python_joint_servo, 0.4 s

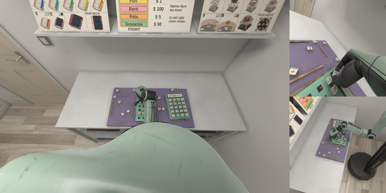R joints -16 3 102 20 -68 -30, 555 220 934, 7 6 -100, 72 69 9, 7, tips 19 37 149, 21 73 150, 8 54 76, -14 51 68. Torso joints 788. Base. Camera 95 21 1754, 50 16 -85, 31 -95 0
arm.servo_j([-0.272, 0.056, 1.779, 0.349, -1.181, -0.518])
arm.gripper.move(0.007)
arm.move_thumb(0.019, 0.037, 0.149)
arm.move_index(0.021, 0.073, 0.150)
arm.move_middle(0.008, 0.054, 0.076)
arm.move_ring(-0.014, 0.051, 0.068)
torso.move(0.788)
base.move(0.000, 0.000, 0.000)

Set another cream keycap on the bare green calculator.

arm.servo_j([-0.187, 0.080, 1.746, 0.564, -1.350, -0.872])
arm.gripper.move(0.000)
arm.move_thumb(0.021, 0.052, 0.144)
arm.move_index(0.023, 0.059, 0.146)
arm.move_ring(-0.013, 0.050, 0.069)
